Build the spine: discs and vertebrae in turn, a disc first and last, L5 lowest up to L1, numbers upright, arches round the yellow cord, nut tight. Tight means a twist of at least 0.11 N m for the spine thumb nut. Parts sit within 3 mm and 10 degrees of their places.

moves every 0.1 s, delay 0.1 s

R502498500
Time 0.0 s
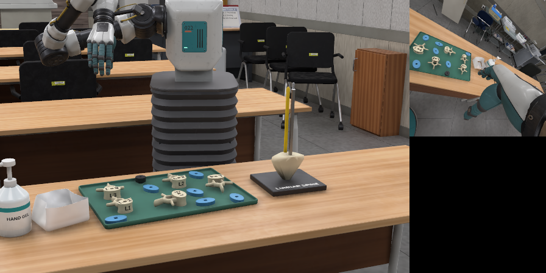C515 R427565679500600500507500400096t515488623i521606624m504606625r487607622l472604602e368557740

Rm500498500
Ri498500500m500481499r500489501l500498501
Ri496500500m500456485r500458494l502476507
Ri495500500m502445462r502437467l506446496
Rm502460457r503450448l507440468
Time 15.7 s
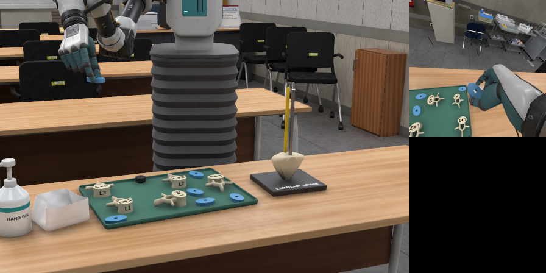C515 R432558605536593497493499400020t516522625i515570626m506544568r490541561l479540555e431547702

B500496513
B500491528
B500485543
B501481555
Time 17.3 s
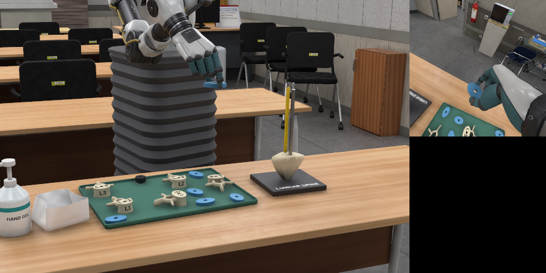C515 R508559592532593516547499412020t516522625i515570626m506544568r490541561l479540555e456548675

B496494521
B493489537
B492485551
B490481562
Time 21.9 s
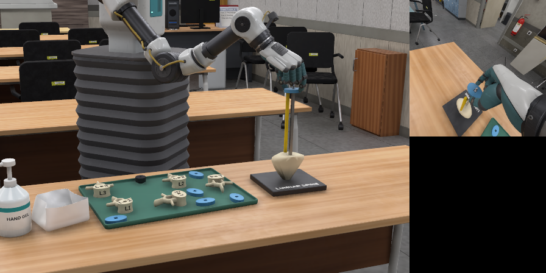C515 R562571645523593527578499437020t516522625i515570626m506544568r490541561l479540555e474564688

R499529502
R499544502
R500547501
R499550501
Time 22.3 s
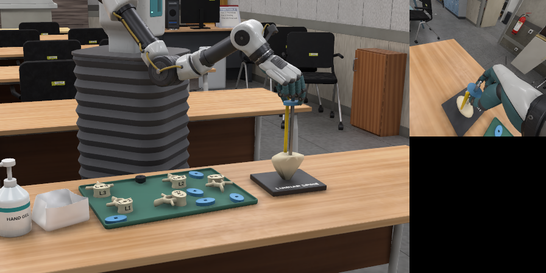C515 R562585645523593527578499438020t516522625i515570626m506544568r490541561l479540555e470568690

R499550502
R499549502
R499548502
R500544501
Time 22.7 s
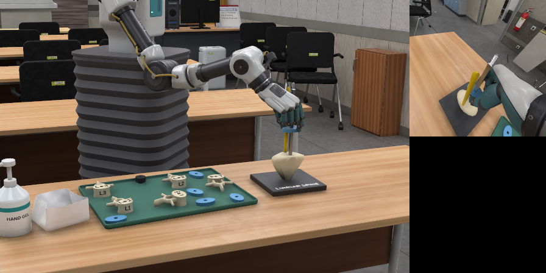C515 R562604645523593527578499438020t516522625i515570626m506544568r490541561l479540555e466572692

R500539501
R500528501
R499517501t501504499i500495499
R499507501t500501500i500498500
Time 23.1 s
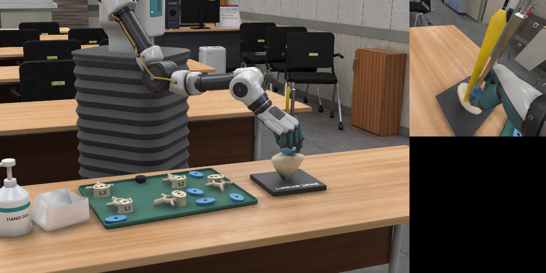C515 R562617645523593527578499438020t516522625i515570626m506544568r490541561l479540555e466572693

Rt500499500i500501500
Rt500497500i500503500
Rt500495500i500505500
Rt499492500i500509500m500500503r500500502l500500502
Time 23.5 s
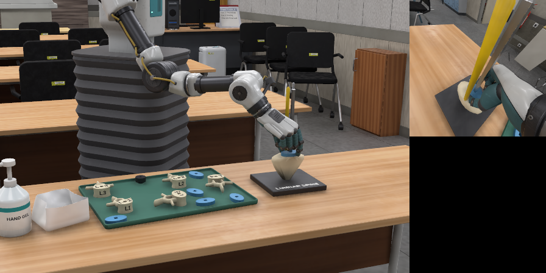C515 R562618645523593527578499437025t516519625i515573626m506544568r490541561l479540555e466573693

Rt499495500i500506500m500500505
Rt500498500m500500505r500500502
Rr500500502l500500502
Rm500500502r500500502
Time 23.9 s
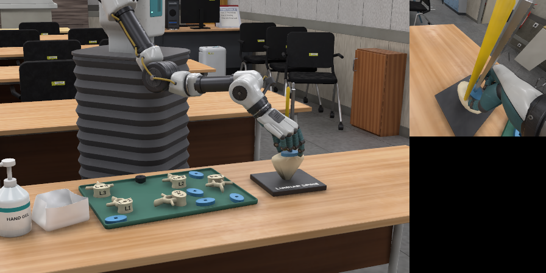C515 R562617645523593527578499437032t515514625i515579626m506544573r490541564l478540558e466573693

Rr500500502
hold
Rr500499501l500499501
Rr500499501
Rl501499501
hold
R499492501
R498480500
R497464497i500501500
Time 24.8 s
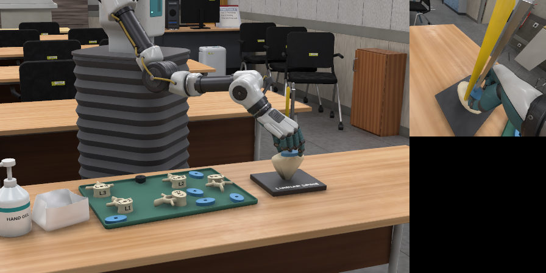C515 R562616645523593527578499437032t515514625i515579626m506544574r490540566l479539560e466573693

R495450495
R494438494t500499500
R492428493
R492423492i500501500
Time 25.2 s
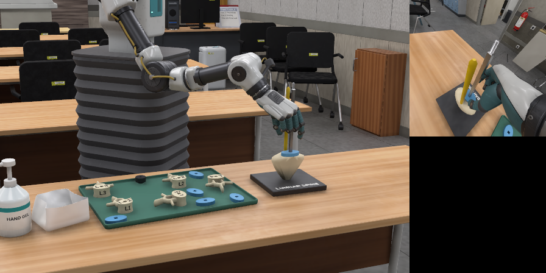C515 R560598643524593527578498437033t515514625i515580626m506544574r490540566l479539560e466571689

R491421491500500500500t500499500
R491420491t500499500i500501500
R491421492
R480438488500502500500t500499500i500501500
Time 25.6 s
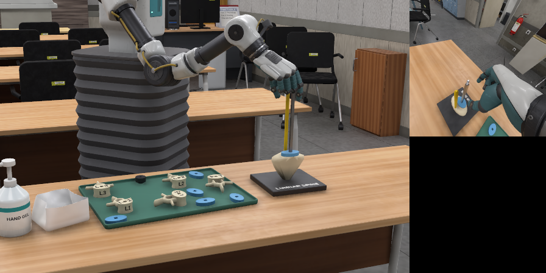C515 R557569639524593527578498437034t515513625i515581626m506544574r490540566l479539560e471563681

R460470482500506500500
R441505477500509500500t500498500i500502500
R434527475500510500500
R436536476500510500500
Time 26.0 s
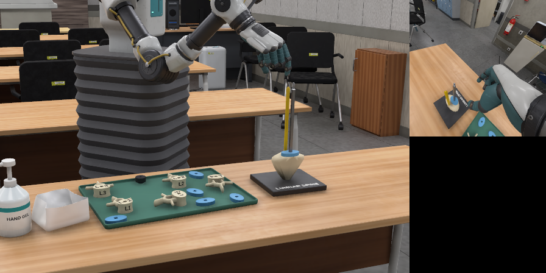C515 R542561631526594524572498431036t515511625i515582626m506544574r490540566l479539560e454566670

R440542478501510500500
R443546480501510500500t500499500
R445549481500509500500
R446551481500509500500i500501500
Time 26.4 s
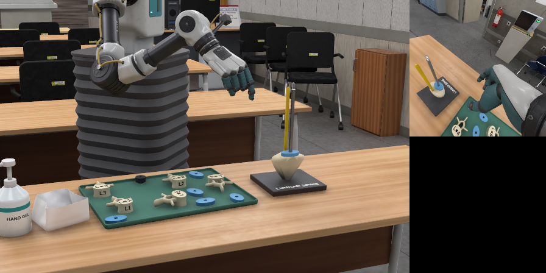C515 R520577622529593521563498422038t515510625i515583626m506544574r490540566l479539560e420565662

R447553480500508500500
R449555481500508500500t500499500i500502500
R451558481500508500500
R455559483500508500500t500499500
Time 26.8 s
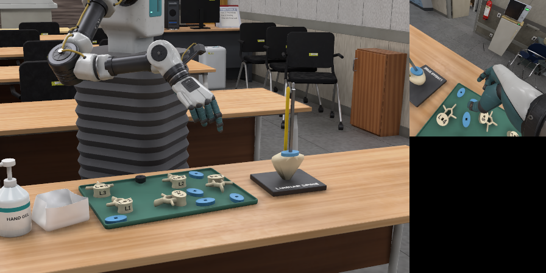C515 R501597614531593518554498416039t515510625i515584626m506544574r490540566l479539560e396556659

R459560484500507500500
R468554488499506500500
R478545493499504500500
R489528497
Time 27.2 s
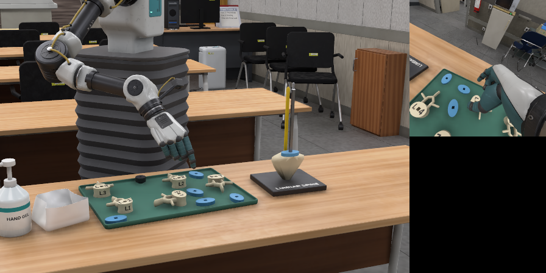C515 R487619607533593515547498411040t515509625i515585626m506544574r490540566l479539560e392560666

R496513499
hold
hold
hold
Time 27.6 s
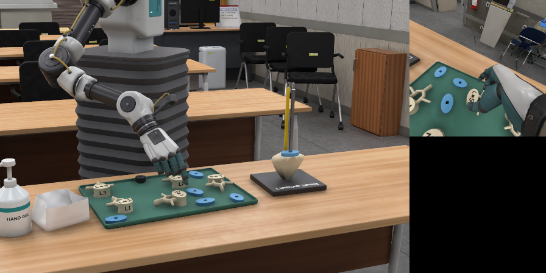C515 R485625607533593515546498411040t515509625i515585626m506544574r490540566l479539560e393562667

hold
hold
R501498501
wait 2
R500511501500501501500
R499523501500502501500
R499530502
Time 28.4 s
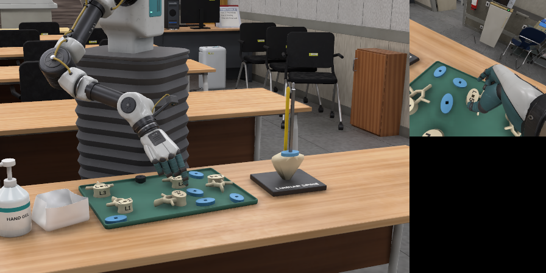C515 R484629607532593515545499411040t515509625i515585626m506544574r490540566l479539560e395565670

R500526501500501500500
R500520501
R500515500
R500508501
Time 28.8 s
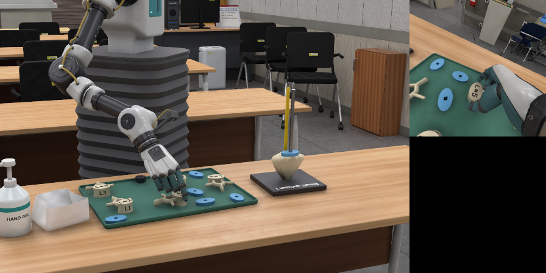C515 R484637607533593515544499410040t515509625i515585626m506544574r490540566l479539560e400570674

hold
R500499501
Rt500504500i500496500
Rt500510500i500490500
Rt500510500i500490500
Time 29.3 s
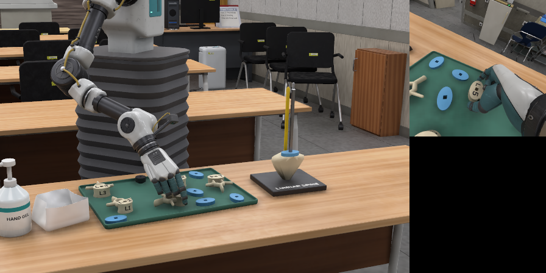C515 R484639607533593514544499410037t515511625i515583626m506544574r490540566l479539560e400571674

Rt500500499i500500499
Rt500503499i501496499m500500499r500500499l500500499
Rt500508499i501491499m500500497r500500497l500500497
Rt500510499i501490499l501500497
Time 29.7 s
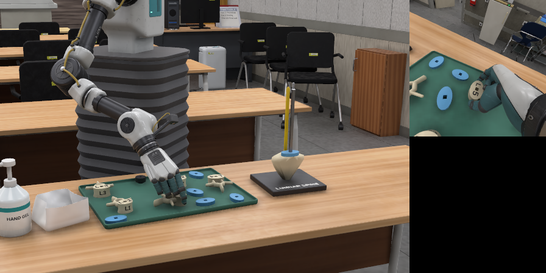C515 R484639607533593514544499410033t515514624i515579625m506544574r490540565l479539559e400571674

Rt501513499i501488499m500500497r500500497
Rm500500497r500500497l501501497
Rm500500497
Ri501488498m500500497r500500497l500500498
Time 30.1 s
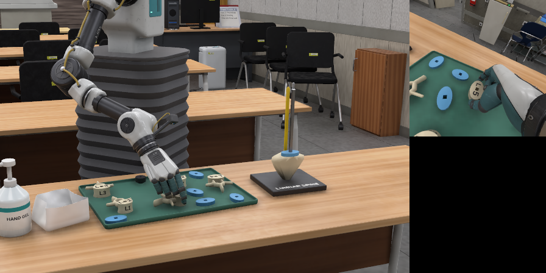C515 R484639607533593514544499410031t515515624i515579626m506544569r490540561l479540555e400571674

Rm500500497r500501497l500500498
R501491501
R501478500m500500497r500501498l500501498
R500471499500506500500
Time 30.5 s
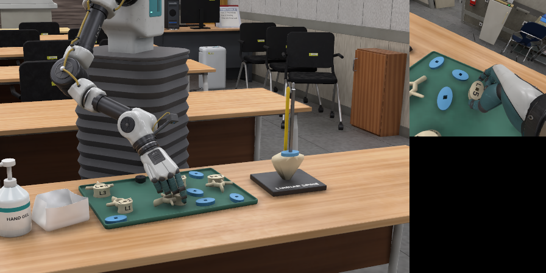C515 R484636607533593514544499410031t515515625i515578625m506544566r490541558l479540552e399570673

R499475499500517500500m500501497r500501498l500501499
R498484499500528500500
R499490499500533500500
R499493498500535500500r499501499l500501499
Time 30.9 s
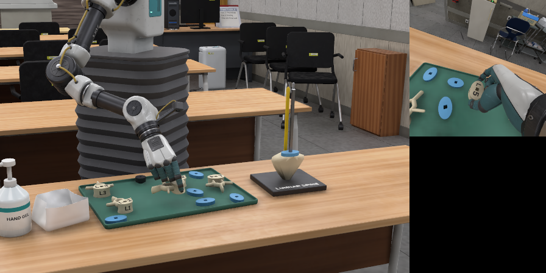C515 R484629605535593505516499401031t515515625i515578625m506545563r490542556l478541551e398571675

R500495498499536500500
R499497498499536500500
R500498498500536500500
R500499498500535500500
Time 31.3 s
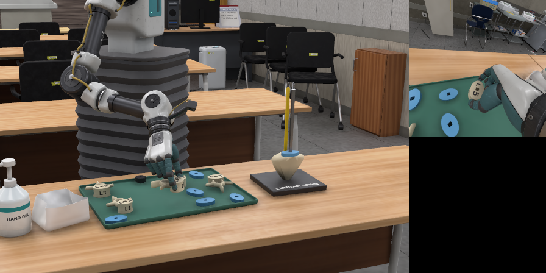C515 R483628604534593488471498404031t515515625i515578625m506545563r490542556l478542551e409578682

R501500498500536500500
R500501498500535501500
R500501498500535500500
R500503498500534500500
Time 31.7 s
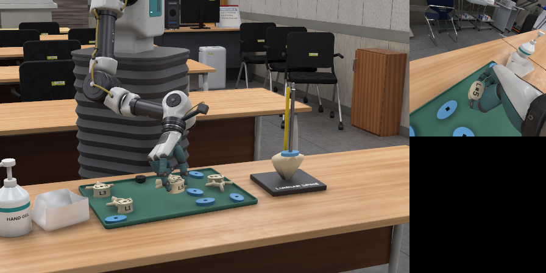C515 R483629602525593475432499427031t515515625i515578625m506545563r490542556l478542551e426581685

R500505498500533500500
R500511498500526501500
R500518498500515501500
R499521500
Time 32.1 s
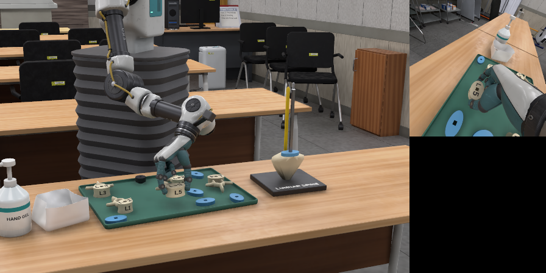C515 R483633601515594468411498454031t515515625i515578625m506545563r490542556l478542551e440579684

R499517500
R499510501t501506499i501494499
Rt501500500i500499500
Rt500498500i500502500
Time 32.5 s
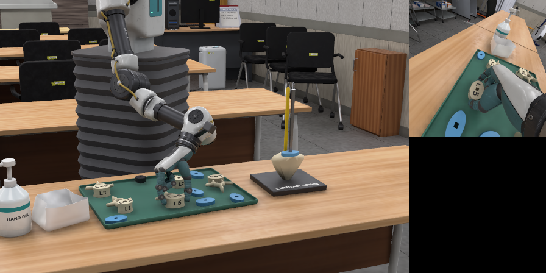C515 R482639600515594468411498455033t516514624i515579625m506545563r490542556l478542551e443578684

R500498501t500496500i500504500
Rt499494500i500506500m500499503r500499502l500499501
Rm500499507r500498506l501497503
Rt500498500m500498507r500500505l500499504
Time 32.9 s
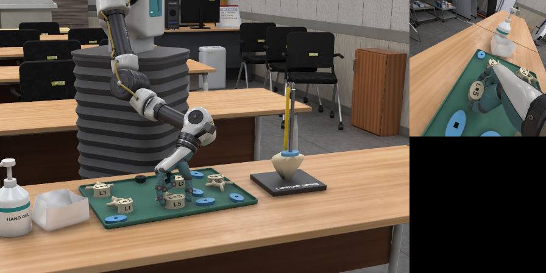C515 R483639600515594468411498454041t515508625i515585625m506544566r490541558l478540552e443578684

Rm500500506r500499503l501499503
Rm500500505r500500502l501500505
Rr500500502
Rr500500502l500500504
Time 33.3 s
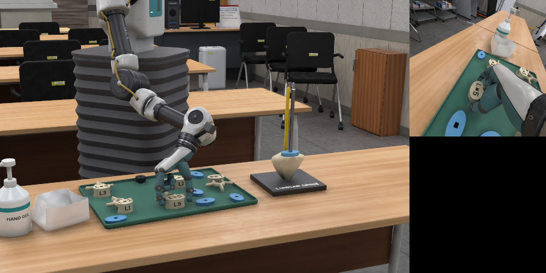C515 R483639600515594468411498454041t515508625i515585625m506543573r490541562l479539557e443578684

Rm500500501r500500502l500500502
Rr500500502
Rr500500502
hold
hold
R499498501
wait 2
R500484501
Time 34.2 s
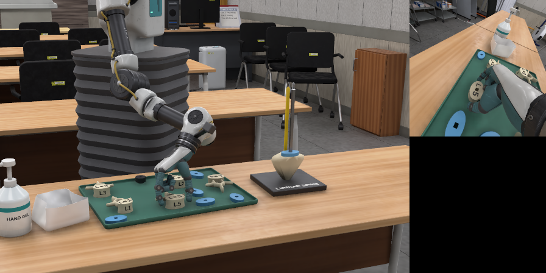C515 R482639600515594468411498454041t515508625i515585625m506543574r490541566l478539559e442578684

R500472501
R499466501499494500500
R498473501500487500500
R497480501500478500500
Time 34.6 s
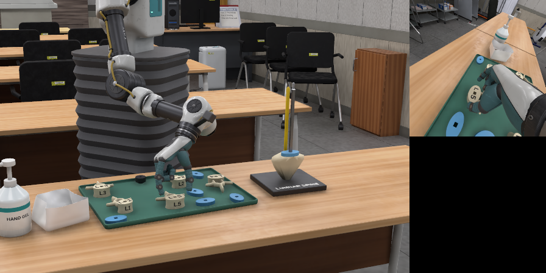C515 R482629601517593469414498448041t515508625i515585625m506543574r490541566l478539559e436579683

R498485500500471500500
R497488501500467500500
R498489501500466500500t500499500i500501500
R498489500500466500500
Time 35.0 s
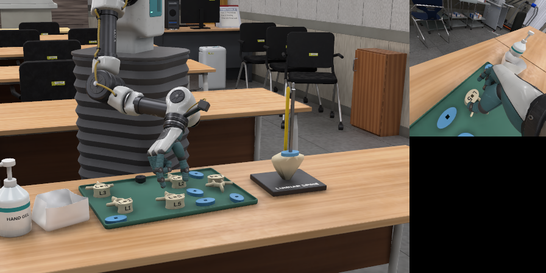C515 R482625601527594478441498419041t515508625i515585625m506543574r490541566l478539559e419580682

R498490500500466500500
R498490500500465499500
R499491500500465499500
R499491500500466500500
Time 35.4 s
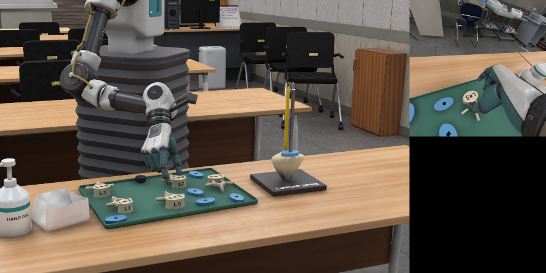C515 R481622601535593492481498402042t515508625i515586625m506543574r490541566l478539559e402572675

R499492499500466500500t500499500i500501500
R499493499500466500500
R499494499501466500500
R499495500501468500500
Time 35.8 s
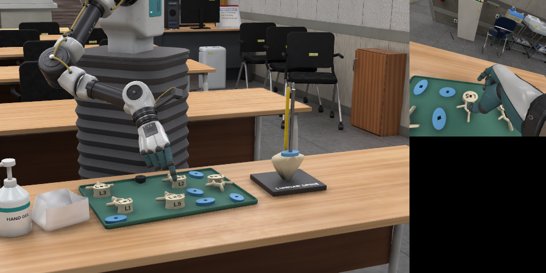C515 R481620601535594507525498403043t515507625i515587625m506543574r490541566l478539559e391559666

R500496499500470500500
R500497499500474500500
R500498500500477500500t500499500i500501500
R500500500500478500500
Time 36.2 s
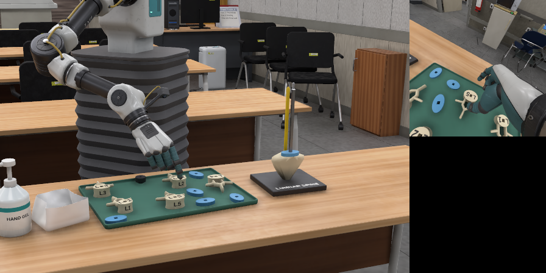C515 R480619601530593519557499418043t515507625i515587625m506543574r490541566l478539559e390550658

R500501501500479500500
R500503500500480500500
R500505501500481500500
R501511501500483500500
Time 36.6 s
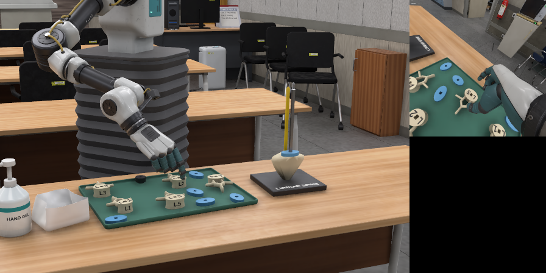C515 R480621601524593526576498435044t516506625i515588625m506543574r490541566l478539559e394548655

R501515502500486500500
R501511502
R501504502
hold
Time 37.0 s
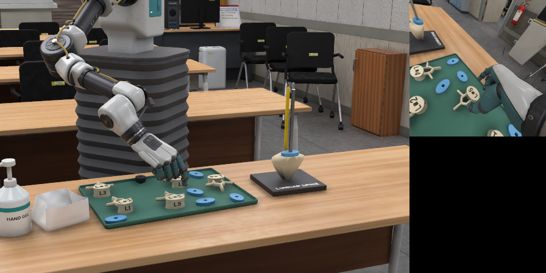C515 R480625601521593529583498445044t516506625i515588625m506543574r490541566l478539559e399552656

hold
hold
R500511502
R500522503500501500500
R500529504
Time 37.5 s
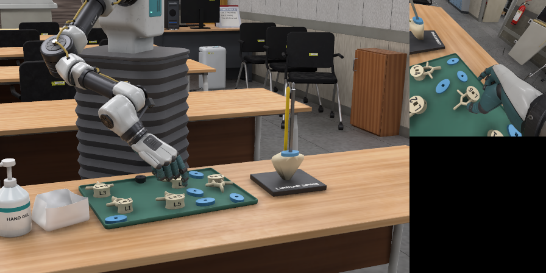C515 R480627601521593529583498445044t516506625i515588625m506543574r490541566l478539559e401555657

R500525502
R500521501
R500515501
R500508501
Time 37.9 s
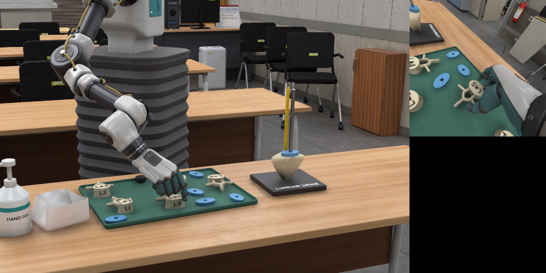C515 R480637601521593529583498444044t516506625i515588625m506543574r490541566l478539559e406561660

hold
R500499501
Rt500505500i500493500
Rt500511500i500488500
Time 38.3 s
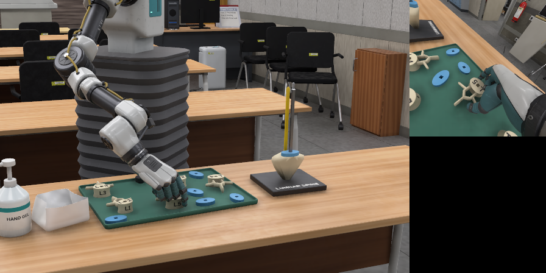C515 R480639602521593529583498444043t515507625i515586625m506543574r490541566l478539559e407561660

Ri500489500
Rt500499500i500499500
Rt500503500i501495500m500500499
Rt500508499i501491499m500500497r500500497l501500497
Rt500512499i501489499
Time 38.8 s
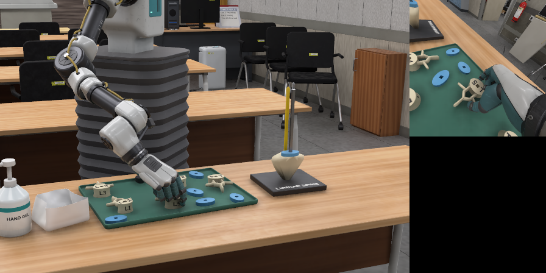C515 R480639602521593529583498444037t515510625i515581625m506543574r490541566l478539559e407561660

Rm500500497r500500497
Rt501513499i501488499m500500497r500500497l501500498
Rm500500497l501500498
Rm500500497r500500497l500500498
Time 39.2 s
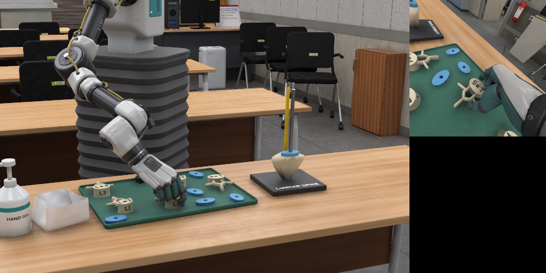C515 R480639602521593529583498444035t515511624i515580625m506543569r490541561l479539556e407561660

Rt501512499m500500497r500501497l500500498
R501490501
R501477501m500500497r500501497l500501498
R505462502
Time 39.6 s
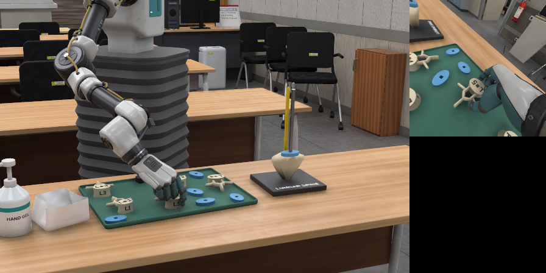C515 R480638601521593529583498444035t515511624i515580625m506543566r490541558l479540553e405560659

R512451506500499500500
R524444511500498500500m500501498r500501499l500501499
R536440515500497500500
R546441517
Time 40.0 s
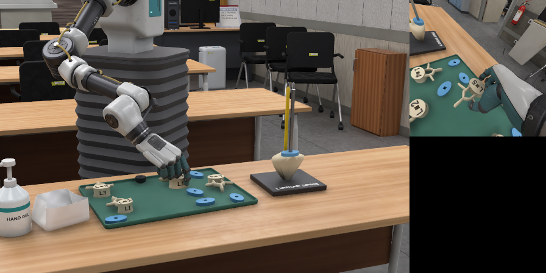C515 R486620604521593529584498445036t515511624i515580625m506544563r490542556l478541552e399552655

R552442517501497500500
R554445517
R556446518500497500500
R557448518
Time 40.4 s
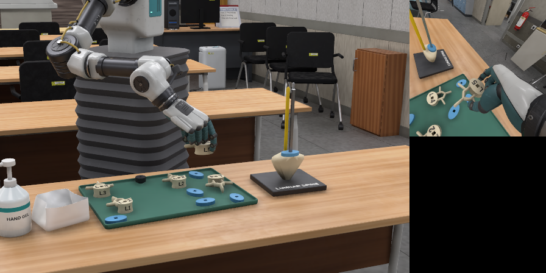C515 R504599610520593530585499448036t515511624i515580625m506544563r490542556l478541551e410555654

R559448518
R559450517
R560451518500501500500
R560452519500502500500
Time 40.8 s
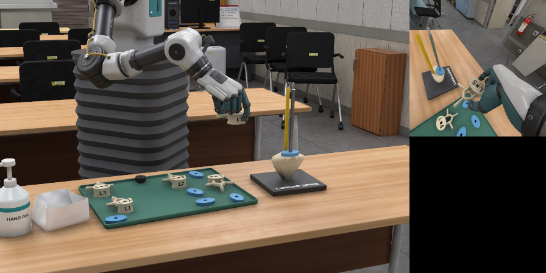C515 R525581617519593530586499449036t515511624i515580625m506544563r490542556l478541551e436561659

R560453520500504500500
R559456522500505499500
R557459525500508499500
R550467525499509500500
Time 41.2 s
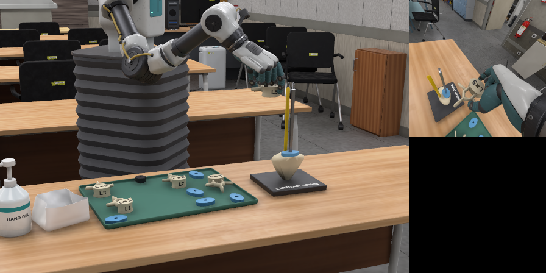C515 R548565624521593530584499445036t515511624i515580625m506544563r490542556l478541551e465557669

R539477523499509500500
R525488517499507500500
R511495510
hold
